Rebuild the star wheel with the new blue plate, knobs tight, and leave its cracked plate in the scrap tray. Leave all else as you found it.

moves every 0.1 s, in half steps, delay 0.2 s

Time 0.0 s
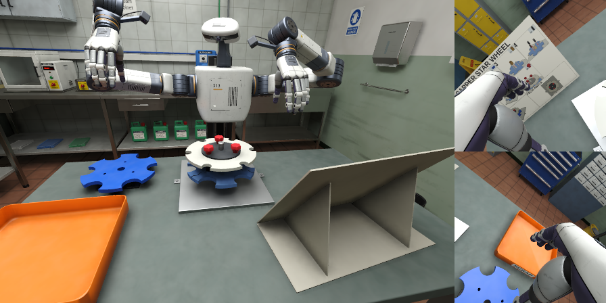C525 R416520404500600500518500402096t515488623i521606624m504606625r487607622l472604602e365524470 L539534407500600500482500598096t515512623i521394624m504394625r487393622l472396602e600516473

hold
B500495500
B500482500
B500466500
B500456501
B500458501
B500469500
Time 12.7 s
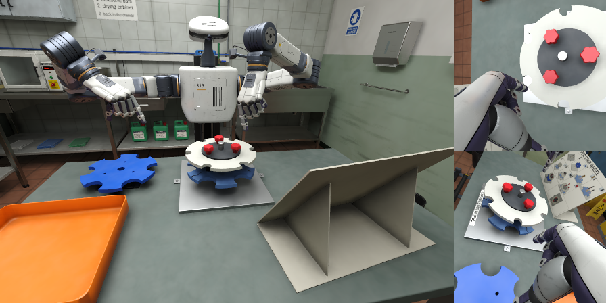C525 R417548404503598517599500484072t515488623i515606624m506544574r490540566l478539559e350535458 L519546412542586529564449557072t515512623i515394624m506456574r490460567l479461560e572516463

L489512504521572516500e477502483
L486510501521572520500e476502485
L486508499518570524500e476502485
L482506497513568527500e478504488
L482506497511564530500e478500488
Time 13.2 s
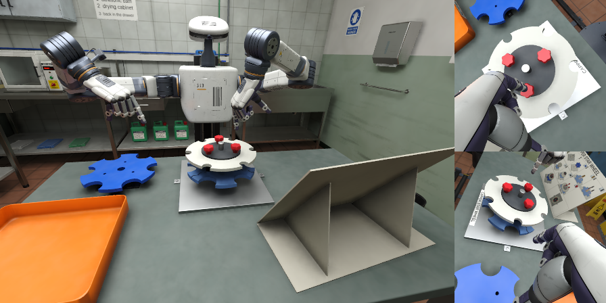C525 R417548404503598517599500484072t515488623i515606624m506544574r490540566l478539560e350535458 L516548412545588517589455496072t515512623i515394624m506456574r490460567l479461560e566517459

L481504494508562532500e479504490
L481502494506556532500e479502490
L479502494504550531500e479502490
L481502494502544531500e485504493
L483502495501540529500e485504493
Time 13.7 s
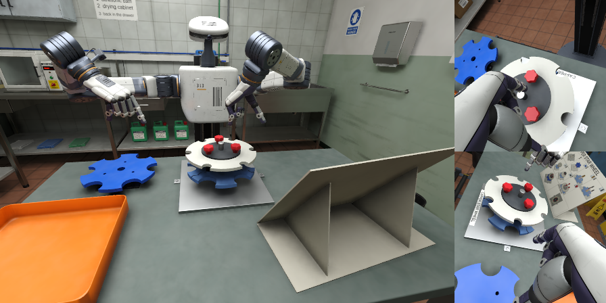C525 R417548404503598517599500484072t515488623i515606624m506544574r490540566l478539559e350535458 L510549411525597505584481448072t515512623i515394624m506456574r490460567l479461560e561517457

L485500495499534526500e487502493
L487498495498526522500e489498494
L489498496499522518500e491500496
L490500498499516514500e493502497
L494500499500510510500
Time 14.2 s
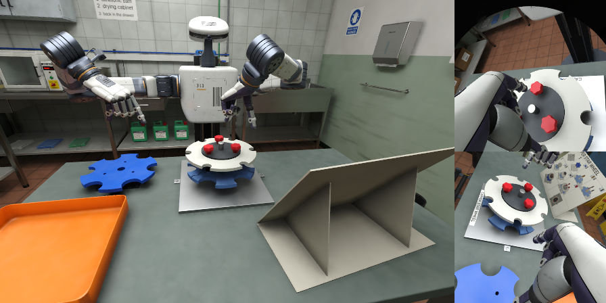C525 R417548404503598517599500484072t515488623i515606624m506544574r490540566l478539559e350535458 L505549409504600500568497427072t515512623i515394624m506456574r490460567l479461560e558518455

L498500500499504504500
hold
L500500500
hold
hold
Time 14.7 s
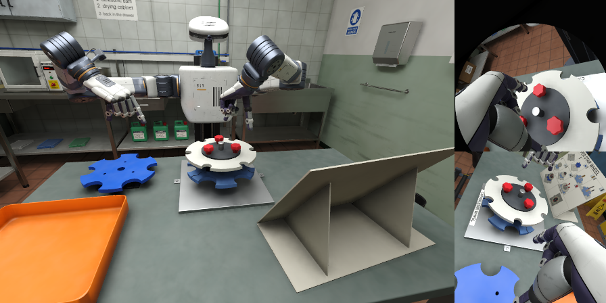C525 R417548404503598517599500484072t515488623i515606624m506544574r490540566l478539559e350535458 L504549409500600500565500424072t515512623i515394624m506456574r490460567l479461560e557518455

L500508500t500489502i500511502
L500514500
L500520498t500487501i500514501
L500522498t500490500i500511500
L500526500t500491499i500510499
L500528500t500491499i500510499
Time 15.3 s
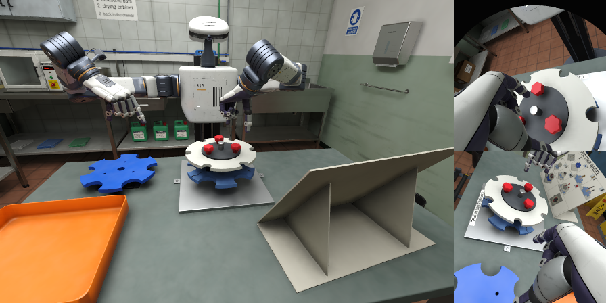C525 R417548404503598517599500484072t515488623i515606624m506544574r490540566l478539559e350535458 L504553409500600500565500424048t515497625i515412626m506456574r490460567l479461560e558520455

L500530500t500490500i500510500
L500532498t500491500i500505500
L500530498t500497500i500503500e506510501
L500528500t500498500e506506501
L500524502t500498500i500504500
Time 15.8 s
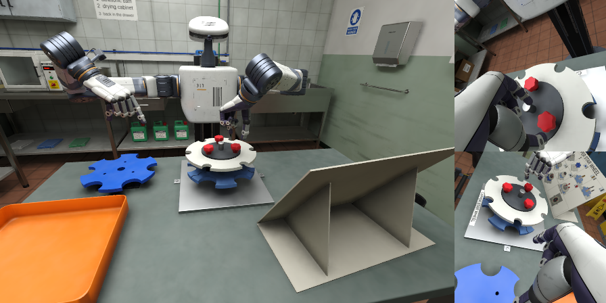C525 R417548404503598517599500484072t515488623i515606624m506544574r490540566l478539559e350535458 L504561409500600500565500424029t515484624i515423625m506456574r490460567l479461560e559524454

L500524500t501481496i502520496m500500498r500500497l500500498
L500522498t500492499i500507499m500500499r500500499l500500499
L500520500t499503501i499494501m500500501
L500518500t499510502r500500501l500500501
L500516500m500500501
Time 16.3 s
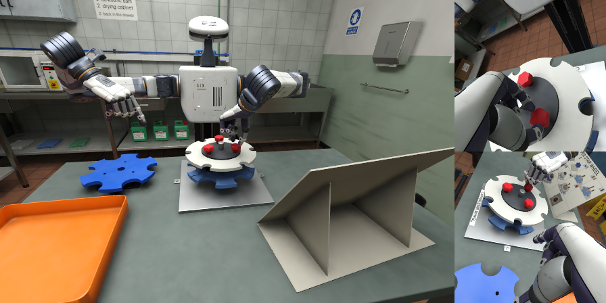C525 R417549404503598517599500484072t515488623i515606624m506544574r490540566l478539559e350535458 L504566409500600500565500424016t515475624i516432624m506456573r490460565l478461559e560526454

L500514500
L500510500i500499500
L500506500
Ll501500500
hold
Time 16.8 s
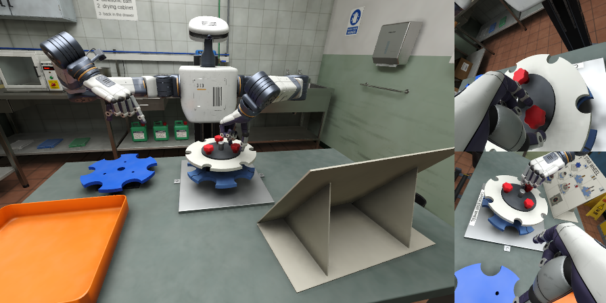C525 R417548404503598517599500484072t515488623i515606624m506544574r490540566l478539559e350535458 L504570409500600500565500424027t515482625i515425625m506456574r490460566l478461559e561528454

hold
Lt500494500i500505500
hold
Lt500495500i500505500
Lt500495500i500505500
Lt500499500i500501500
Lt501491498i501510498m500500499r500500499l500500499
Lt502482495i503519495m500500497r500500497l500500497
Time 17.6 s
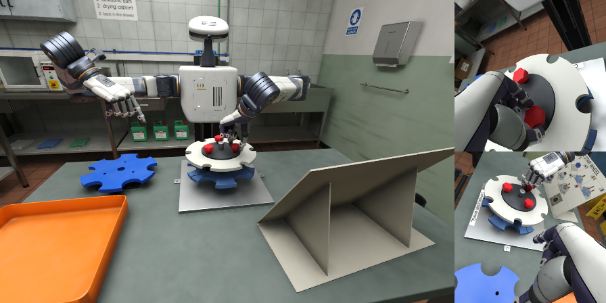C525 R417548404503598517599500484072t515488623i515606624m506544574r490540566l478539559e350535458 L504570409500600500565500424017t515475624i515430626m506456574r490460565l479461559e561528454

Lt503475492i504526491
L500500500500474500500t502476492m500500497r500500497l501500497
L500500500500426500500t502475492i503526491m500500497r500500497e567492535
L502500500500388500500m500500497l501499498
L502500502500374502500m500500497r500500497l500500498e603476570
L500500500498378502500t505474492m500500497l500500498
L500500500498388502500m500500497r500499497l500500498
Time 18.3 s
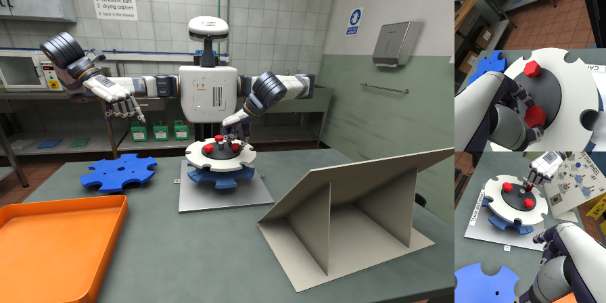C525 R417548404503598517599500484072t515488623i515606624m506544574r490540566l478539559e350535458 L504570409501600500595499468016t513474624i517431625m506456569r490460561l479460555e576526464

L500500500500400502500e541450552
L500498500500438502500t507474492m500500497l500499498
L500498500500474502500
Lm500499498r500499499l500499499
hold
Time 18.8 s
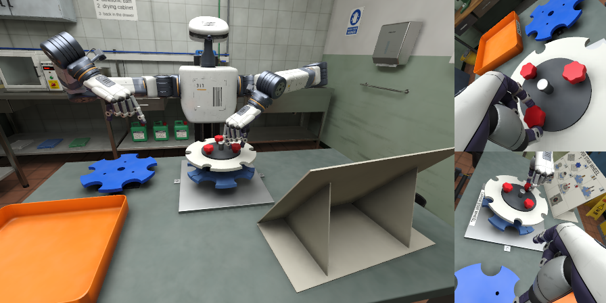C525 R417548404503598517599500484072t515488623i515606624m506544574r490540566l478539559e350535458 L504570409500600500590500544016t513475624i517431625m506456564r490459557l479459552e586517474

hold
L507500505t503487497i500513497
L517498505t499500500i500501500m500501500
L532498494500506500500t500503500i500499500
L544500482500512498500t500506500i501499499
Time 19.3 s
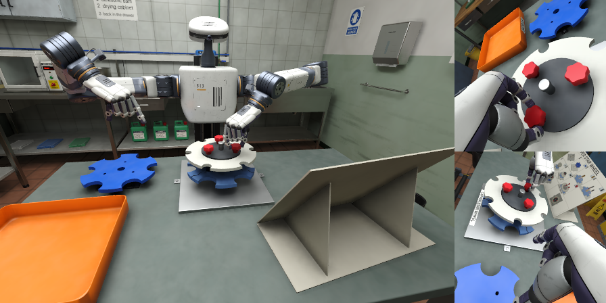C525 R417549404503598517599500484072t515488623i515606624m506544574r490540566l478539559e350535458 L505569409499600500590501544017t514473624i516429626m506455563r490458557l478459551e587517475

L550502485500514498500t500509500i500500499m500500503r500501502l500501501
L547502501500514500500t501506500m500500506r500503503l501503503
L532502524502516500500i499507499m500500506r500501506l500502505
L514500543502518498500i500508499m500500506e519504520
L490500551502518498500i502508500m500500505r500500503l501501503e510496512
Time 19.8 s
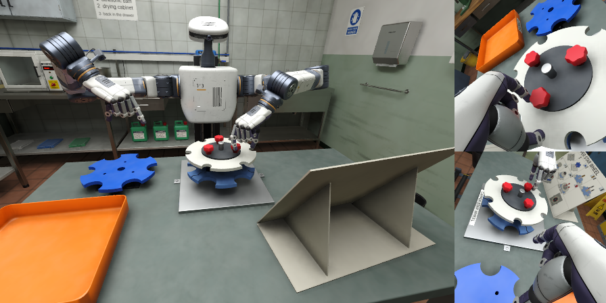C525 R417549404503598517599500484072t515488623i515606624m506544574r490540566l478539559e350535458 L514569407499600499593501536030t514482624i515418625m506456567r491461559l479461553e590522477

L468502551502520498500i502503500m500500504r500500502l501500502
L458502527500520500500i501495501r500500502
L458504498500518500500i500493501l500500501
L471504470500516500500i499492501r500500502l500500501
L485502452500516500500i499491501l500500501
